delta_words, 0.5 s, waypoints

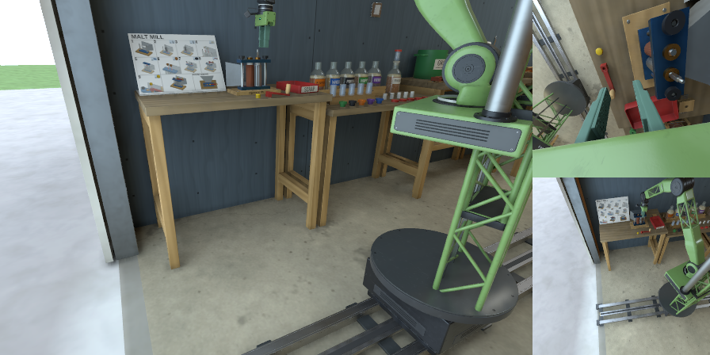R -12 8 1485, -5 100 -3, -45 0 90, 38. Base. Camera 1018, 0 40 92, 100 -1 0

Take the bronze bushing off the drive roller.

R left 31 down 9 away 88 tipaway 2 tipright 3 B500500500
